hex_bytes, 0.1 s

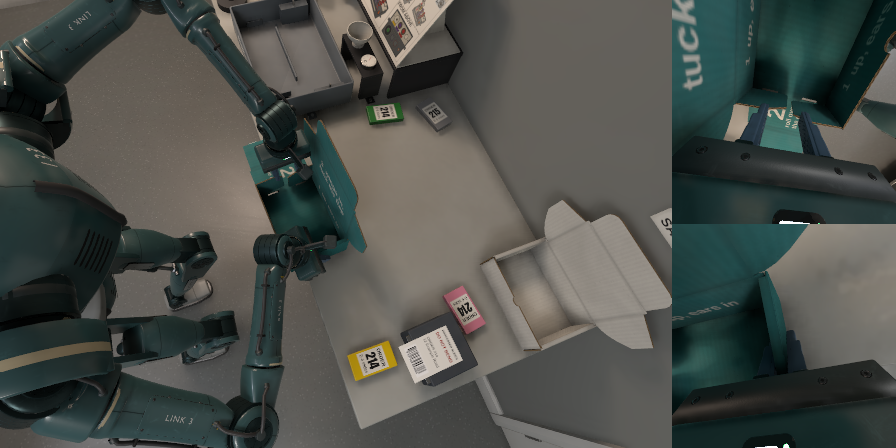R 27 858 239, 47 86 20, 40 0 -92, 10. L -64 801 429, 4 100 3, -91 5 -41, 43. Base. Camera 1682, 6 94 35, 100 -7 0

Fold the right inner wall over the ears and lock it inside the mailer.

800800800800800800EBF80080080080080080097D800800800
